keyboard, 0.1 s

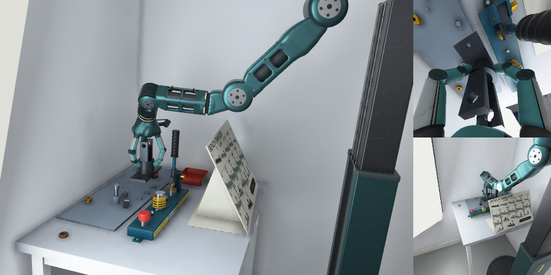R -174 411 1209, 3 100 0, 30 -1 -95, 46, tips 0 -30 152, 28 16 152, -28 16 152. Base. Camera 563, 2 25 97, 100 -8 0

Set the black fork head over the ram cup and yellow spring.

> x15 B -6 0 0.0
